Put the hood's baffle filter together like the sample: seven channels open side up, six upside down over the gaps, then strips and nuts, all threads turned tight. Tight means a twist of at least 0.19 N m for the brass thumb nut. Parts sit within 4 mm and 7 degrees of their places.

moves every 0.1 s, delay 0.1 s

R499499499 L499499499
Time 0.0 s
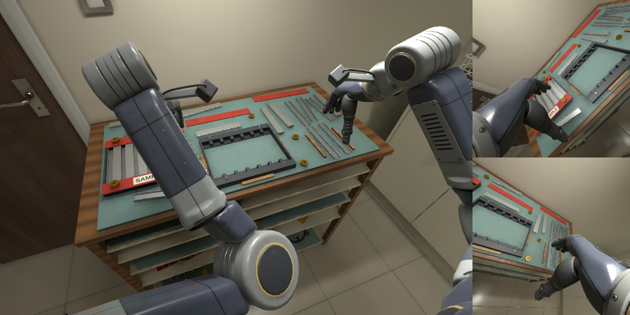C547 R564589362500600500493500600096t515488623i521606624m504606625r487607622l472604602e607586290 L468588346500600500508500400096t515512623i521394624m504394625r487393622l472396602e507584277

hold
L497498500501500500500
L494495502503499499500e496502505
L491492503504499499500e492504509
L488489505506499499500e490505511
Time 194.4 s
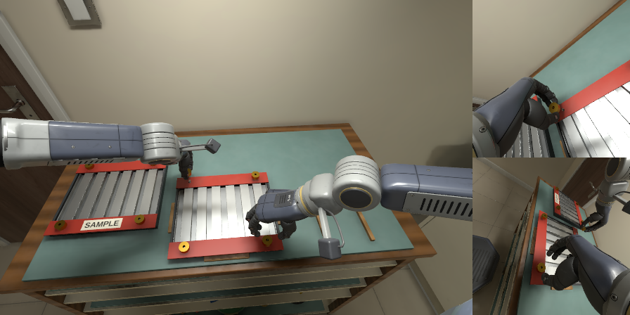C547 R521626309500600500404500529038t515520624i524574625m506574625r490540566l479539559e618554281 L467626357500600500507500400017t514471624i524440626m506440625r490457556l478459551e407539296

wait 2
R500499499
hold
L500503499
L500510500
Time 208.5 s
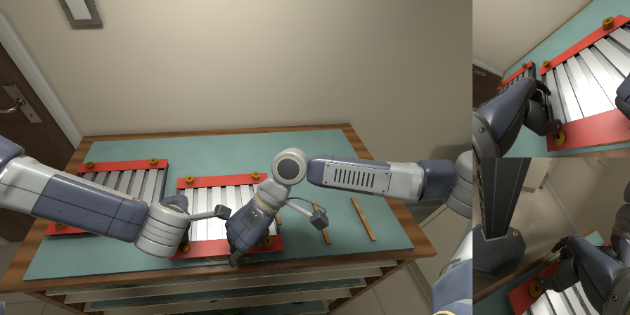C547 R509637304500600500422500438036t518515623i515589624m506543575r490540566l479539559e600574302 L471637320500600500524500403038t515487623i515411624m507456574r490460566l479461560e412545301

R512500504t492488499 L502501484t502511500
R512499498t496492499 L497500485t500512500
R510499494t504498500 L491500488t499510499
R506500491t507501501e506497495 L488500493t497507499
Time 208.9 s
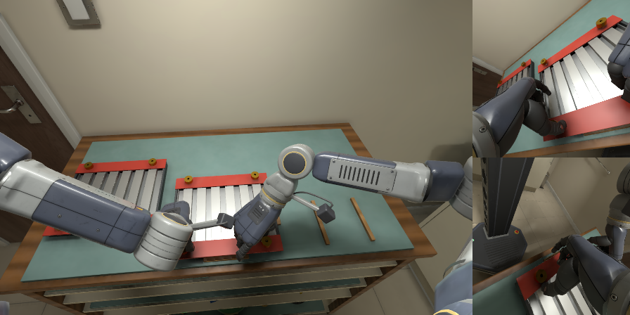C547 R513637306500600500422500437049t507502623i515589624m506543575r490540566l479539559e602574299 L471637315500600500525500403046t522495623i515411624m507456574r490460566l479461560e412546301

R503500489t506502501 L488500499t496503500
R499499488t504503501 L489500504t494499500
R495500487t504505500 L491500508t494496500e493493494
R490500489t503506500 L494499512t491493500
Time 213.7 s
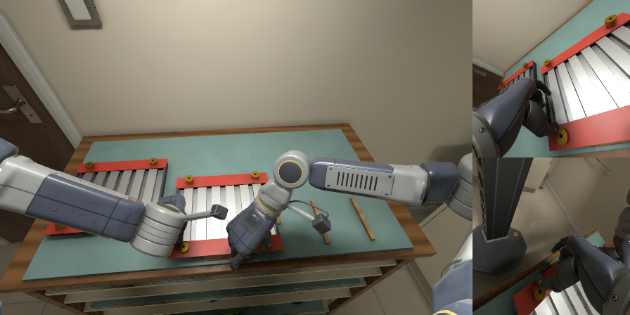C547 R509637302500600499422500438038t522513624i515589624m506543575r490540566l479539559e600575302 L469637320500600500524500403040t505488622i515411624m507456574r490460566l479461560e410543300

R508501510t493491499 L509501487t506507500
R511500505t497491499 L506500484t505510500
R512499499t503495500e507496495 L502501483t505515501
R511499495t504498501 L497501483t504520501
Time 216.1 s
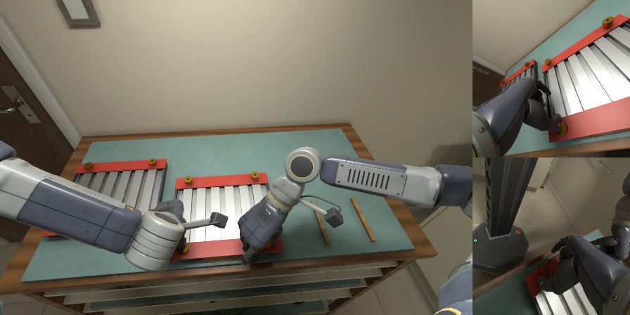C547 R516637303500600500422500438042t520509623i515589624m506543575r490540566l479539559e604574296 L467636315500600501525501403030t520479620i515411624m507456574r490460566l479461560e409543298

R488498485t496507498 L494505499t498524500
R484498486t496508498 L497505502t497524499e501500501
R484498488t497510498 L499504501t494520499
Rt496512499 Lt492518499
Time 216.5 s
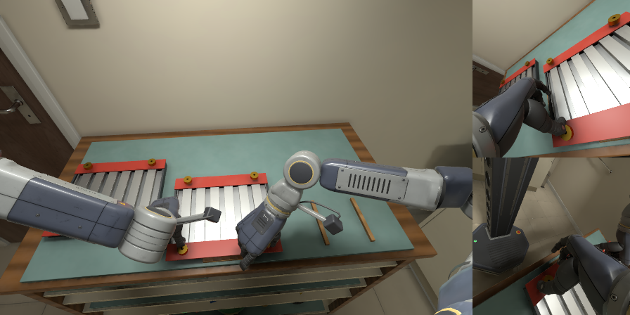C547 R514637301501600501422501438049t519502623i515589624m506543575r490540566l479539559e603574297 L465636318500600500525500403041t524490620i515411624m507456574r490460566l479461560e406541296

Rt495504500
Rt496501500 Lt491515499
Rt497497500 Lt488514499
R499500501t496495501 L503503494
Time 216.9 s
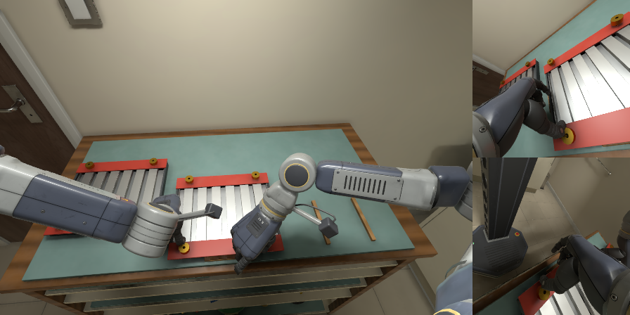C547 R512637299500600500422500437036t516515622i515589624m506543575r490540566l479539559e603574299 L466636320501600500526500403045t521493620i515411624m507456574r490460566l479461560e408541297

R494500503t496493501e494498506 L506504497t490514498
R491500506t495491501 L509503499t492514498
R493500509t496490500 L512503497t494513498
R497500511 L513502493t498511498
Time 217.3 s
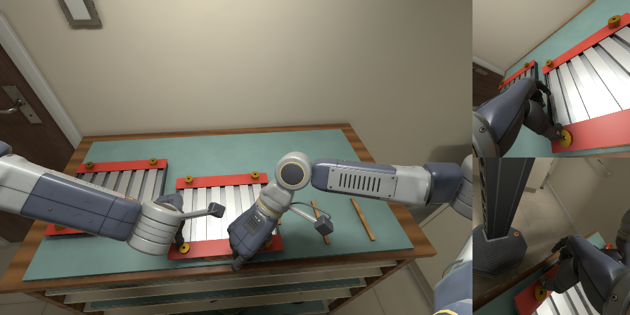C547 R509637301500600500422500437039t515512623i515589624m506543575r490540566l479539559e601574301 L467637321500600500525500403047t511495620i515411624m507456574r490460566l479461560e409542299

R503500510 L513502489t500512499
R507499508t499495500 L511502484
R510499504t503498500 L508502481t507514500
R512499501 L504502480t509518499e505503504
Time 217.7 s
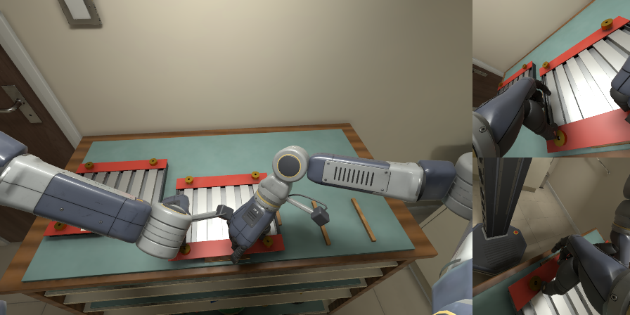C547 R510637305500600500422500437047t511504623i515589624m506543575r490540566l479539559e601575300 L471637319500600500525501403040t503489620i515411624m507456574r490460566l479461560e412544300

R512499496t503500500 L499503480t512522499e502502501
R509499493 L498503481t508527499
Rt504501501 L501504484t511525500
R503499495t507501501 Lt509528500
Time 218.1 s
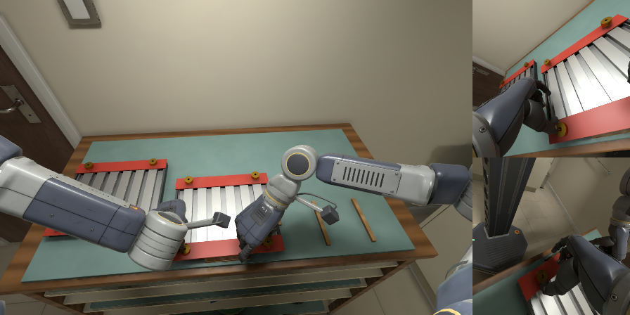C547 R514637305500600500422500437047t510504623i515589624m506543575r490540566l479539559e604575297 L469636315500600501525501403031t511479620i515411624m507456574r490460566l479461560e412543299

Rt508501501 Lt510526500
Rt507503500 Lt509528500
R500500499t503503501i500495492 L503505494t505516499i500506491
R500500504t501502501i501488484 L497505509t503505491i501512483
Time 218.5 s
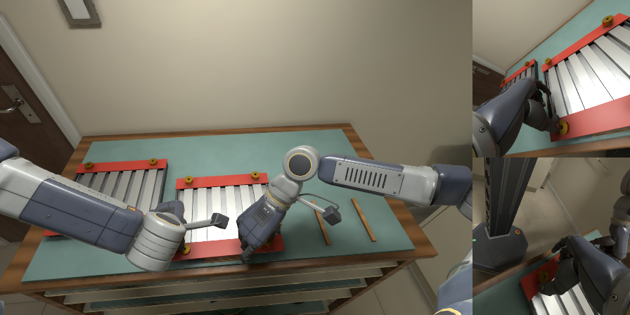C547 R515637305500600500422500437050t514501624i515589624m506543575r490540566l479539559e604574297 L468636315500600501525501403029t514478620i515411624m507456574r490460566l479461560e411543299

R501499506i501490485e497498503 L494503518t502500487i501510485e492497494
R504499506i501491492 L495498514t501495490i501508493e497494496
R507500505t500507497i500501502m500500499 L498495505t500497495i501505498m499500499r500500499l500500499
R509500504t500504495i500498500 L500493500i500502500m499500500r499500500l500499500
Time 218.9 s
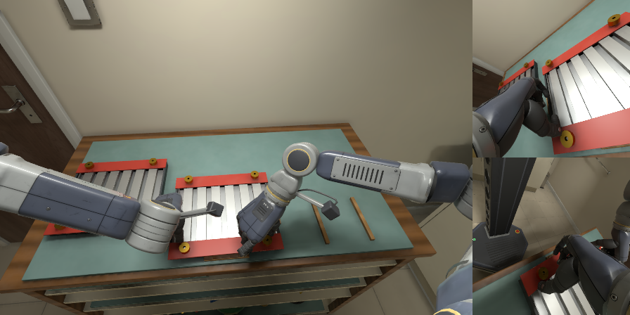C547 R515637308500600500422500437041t515503625i516575608m506543575r490540566l479539559e603574299 L466637321500600500525499403024t517480608i516425608m507456574r490460566l479461560e408541298

R509501503t500506491i500497499 L502493496t500498499i500502500r499500500
R509502502t501511485i500499498 L504496487t500501500i500501500r500500501
R507504501t501511487i500499499m500500501 L506499479t500501500i501502500r501500500
R503506501t500507494 L507500474t500501500i500499500l500501500e510505508
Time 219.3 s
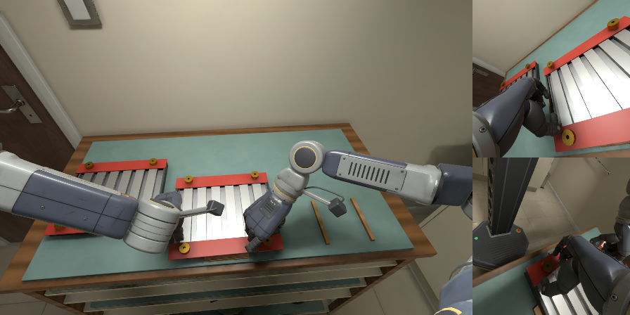C547 R519637310500600500422500437030t516513614i516573608m506543574r490540566l479539559e606575296 L467634319500600500525500403021t517478606i517428608m506456574r490460566l479460560e408540298

R501507500t499497504i501495499m500500499 L507500473t500499500i500499500e512506509
R500507499t500497500i500499500m500500499 L507502475t500499500e512509510
R500505499t500501497i500499500 L505505481e511512509
R499503499t501507495i500498499m500500499r500500498l500500499 L503508489e507511507
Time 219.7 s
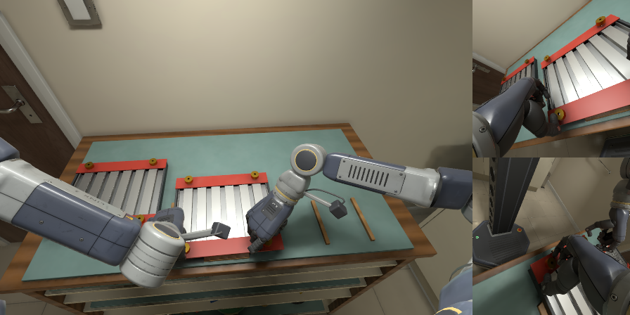C547 R520640310500600500422500437025t516517610i517571607m506543574r490540566l479539559e606576296 L470635308500600500525500403022t517478606i517427608m506456574r491460566l479461560e413543301

Rt501502498i500501500m500500501r500500501l500500501 L501510496e504509505
Rt501501500r500500501l500500501 L499512499
R500499499 L499511499
L500508499
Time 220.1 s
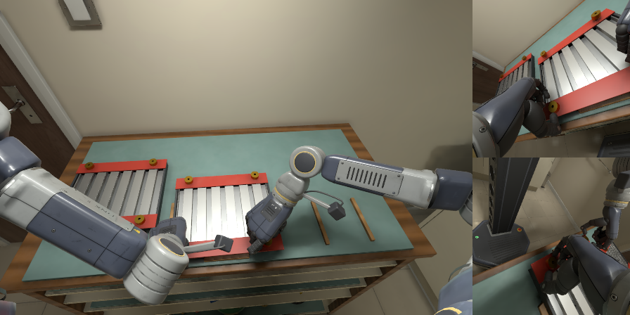C547 R520642310500600500422500437021t517521606i517571607m506543574r490540566l479539560e605577296 L471639306500600500525500403021t517478606i517427608m506456574r491460566l479461560e416548304

hold
L500501499
hold
hold
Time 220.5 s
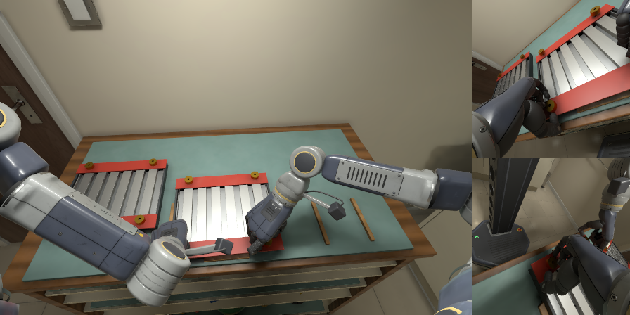C547 R520642310500600500422500437021t517521607i517572607m506543574r490540566l479539560e605577296 L471642306500600500525500403021t517478606i517427608m506456574r491460566l479461560e416550305

hold
Le491511497
Le479530492
Le474540489
Le476543485
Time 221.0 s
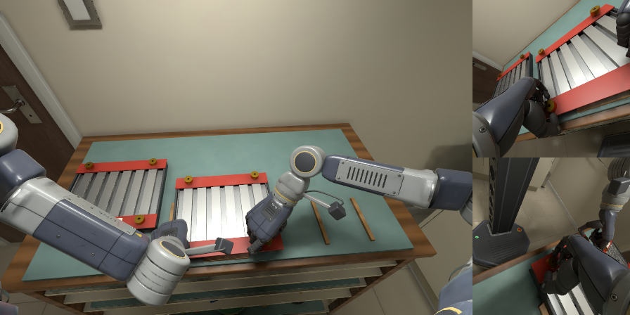C547 R520641310500600500422500437021t517521607i517572607m506543574r490540566l479539560e605577296 L470641306500600500525500403021t517478606i517427608m506456574r491460566l479461560e411556303

L500500499e480542484
Le483542482
L501500499500501500500e486542479
Le489542477
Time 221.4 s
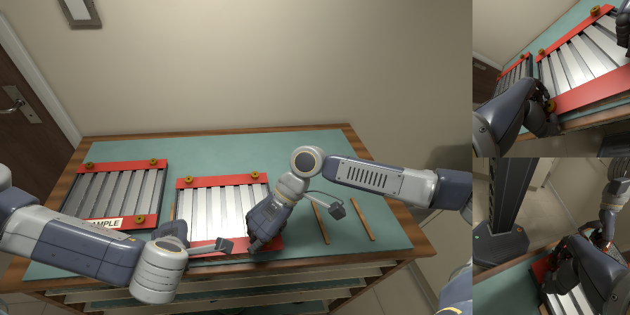C547 R520641310500600500422500437021t517521607i517572607m506543574r490540566l479539560e606577296 L471641306500600500525500403021t517478606i517427608m506456574r491460566l479461560e403575296

Le492541476
Le496541474
Le499540473
L501500498e502538472
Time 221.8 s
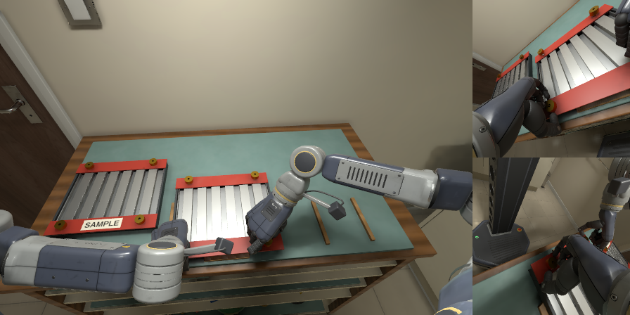C547 R520641310500600500422500437021t517521607i517572607m506543574r490540566l479539560e606577296 L471641306500600500524500403021t517478606i517427608m506456574r491460566l479461560e399593286

Le506537471
Le508535470
Le511533470
Le514531469
